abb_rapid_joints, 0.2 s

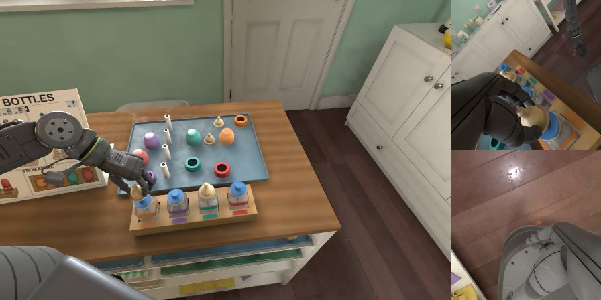R joints 1 27 -73 35 -27 11 -128, 181 -242 402, 47 68 -56, -40 -40 -83, 81, tips 13 -10 103, 18 89 104, 3 90 105, -11 90 102, -24 88 86. L joints 109 108 -120 127 111 -62 -58, 305 331 910, -2 -3 -100, -34 94 -2, 24, tips 13 -21 104, 20 -57 105, 5 -57 105, -8 -35 48, -18 -34 43. Torso joints 697. Base. Head 22 48. Camera 124 31 1366, 62 25 -74, 38 -93 0
T_ROB_R: MoveAbsJ [0.5,26.8,-72.8,35.2,-26.5,11.1,-128.5], vmax, fine, tool0;
T_ROB_R: g_MoveTo 80.6;
T_ROB_R: Set_thumb [12.6,-10.4,103.3];
T_ROB_R: Set_index [17.7,89.0,104.3];
T_ROB_R: Set_middle [3.3,89.6,105.3];
T_ROB_R: Set_ring [-10.5,89.9,102.2];
T_ROB_R: Set_little [-23.7,87.9,85.7];
T_ROB_L: MoveAbsJ [109.1,108.1,-120.0,127.3,111.0,-62.2,-58.2], vmax, fine, tool0;
T_ROB_L: g_MoveTo 23.7;
T_ROB_L: Set_thumb [12.6,-20.9,104.3];
T_ROB_L: Set_index [20.1,-57.2,105.4];
T_ROB_L: Set_middle [5.5,-57.3,104.8];
T_ROB_L: Set_ring [-8.4,-34.7,47.9];
T_ROB_L: Set_little [-18.3,-34.5,43.2];
Set_torso [696.9];
Set_base [0.0,0.0,0.0];
Set_head [22.1,48.0];

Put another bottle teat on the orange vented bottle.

T_ROB_R: Set_thumb [12.5,-10.3,103.3];
T_ROB_R: Set_index [17.8,89.0,104.3];
T_ROB_L: MoveAbsJ [107.1,106.8,-123.8,125.8,109.9,-57.5,-61.1], vmax, fine, tool0;
T_ROB_L: g_MoveTo 9.2;
T_ROB_L: Set_thumb [13.6,-32.5,101.4];
T_ROB_L: Set_index [19.2,-51.8,104.0];
T_ROB_L: Set_middle [5.4,-51.7,103.0];
T_ROB_L: Set_ring [-8.5,-34.8,47.7];
T_ROB_L: Set_little [-18.1,-34.5,43.2];
Set_head [22.2,48.0];
